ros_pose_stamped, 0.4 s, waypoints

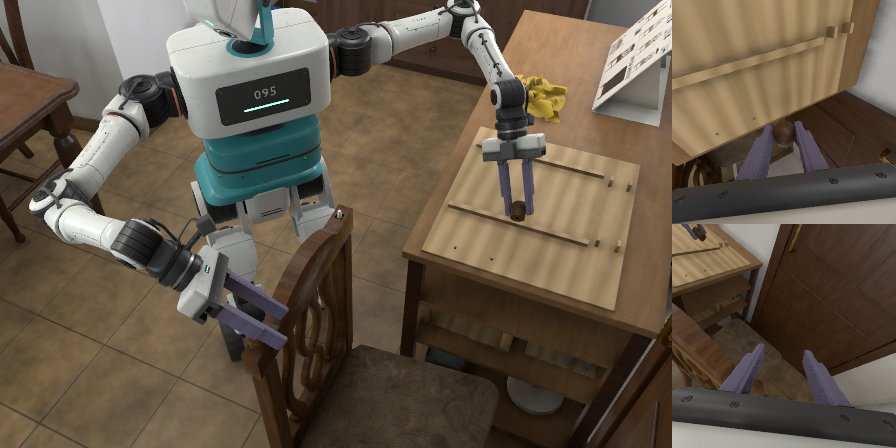R 648 -144 1055, 42 65 -63, 91 -31 29, 64. L 458 479 897, 58 -9 -81, 66 63 40, 36. Base. Camera 1206 -239 1880, -64 24 -73, 37 93 -3
right_pose: {position: {x: 0.6485, y: -0.1440, z: 1.0545}, orientation: {x: -0.698, y: -0.574, z: -0.409, w: 0.130}}
right_gripper: {position: 0.0645}
left_pose: {position: {x: 0.4585, y: 0.4793, z: 0.8970}, orientation: {x: 0.420, y: 0.855, z: 0.090, w: 0.292}}
left_gripper: {position: 0.0356}
base: {forward: 0.0000, left: 0.0000, turn_left: 0.000}

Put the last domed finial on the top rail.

right_pose: {position: {x: 0.6350, y: -0.1576, z: 1.0410}, orientation: {x: -0.729, y: -0.649, z: -0.206, w: 0.071}}
right_gripper: {position: 0.0515}
left_pose: {position: {x: 0.4605, y: 0.4032, z: 0.9146}, orientation: {x: 0.268, y: 0.914, z: -0.074, w: 0.296}}
left_gripper: {position: 0.0000}
